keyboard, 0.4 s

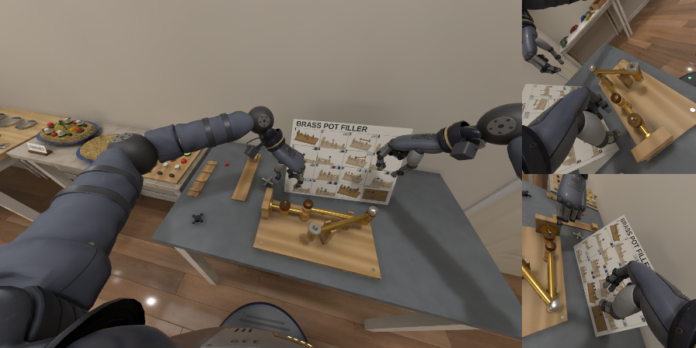R 375 366 356, 0 100 0, -59 0 81, 22, tips 15 29 124, 23 66 126, 7 65 125, -10 40 66, -22 39 60. L 89 440 367, 0 100 -1, -92 1 39, 22, tips 15 -21 125, 15 -73 126, 6 -43 74, -10 -40 66, -22 -40 59. Base. Camera 609, 0 73 68, 100 0 0

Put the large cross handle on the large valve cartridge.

L> a35 f34 w71 q15 x15 thumb -1 -1 0 index -1 3 0 ring -1 0 0 little 0 1 1
